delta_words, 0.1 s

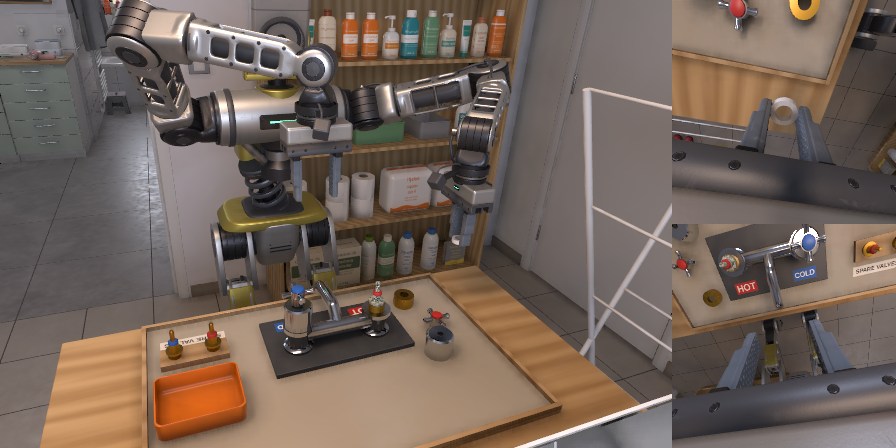R -28 316 765, 0 100 1, -94 0 -35, 54. L 260 441 850, 0 100 0, -31 0 95, 28. Base. Camera 1437, 1 44 90, 100 -2 0

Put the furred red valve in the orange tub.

R right 34 down 39 near 12 tipaway 0 close 4 L right 7 away 6 tipaway 0 close 27 B500500500
